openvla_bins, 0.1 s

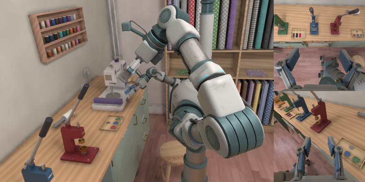R -53 12 1386, -71 64 -29, -51 -19 84, 44. L -31 -56 688, -60 62 52, 28 -44 85, 96. Base. Camera 881, -7 -90 -42

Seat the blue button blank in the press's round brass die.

125 139 143 133 134 128 117 128 128 128 128 128 128 255 128 128 128
